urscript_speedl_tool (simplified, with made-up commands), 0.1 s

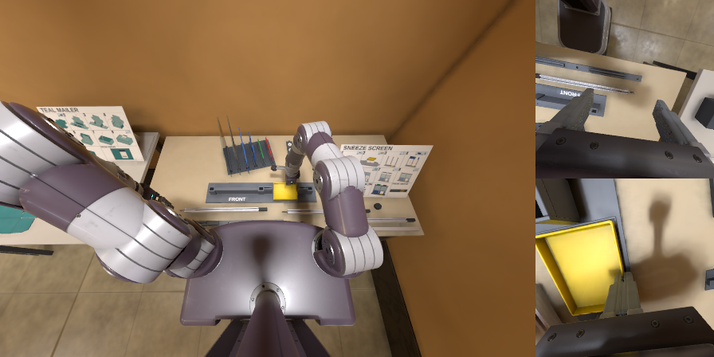R 116 886 446, -1 100 0, 0 0 100, 2. L -393 605 197, 1 100 -4, -100 1 -2, 94. Base. Head 0 62. Camera 1655, 0 88 47, 100 0 0

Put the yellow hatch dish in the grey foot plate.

right: speedl(in_tool([0.005, 0.001, 0.004, 0.01, -0.05, -0.01]), a=5)
right: rq_move(162)
left: speedl(in_tool([0.000, 0.000, 0.000, 0.00, 0.00, 0.00]), a=5)
left: rq_move(0)
set_base([0.000, 0.000, 0.00])
set_head([0.00, 0.00])
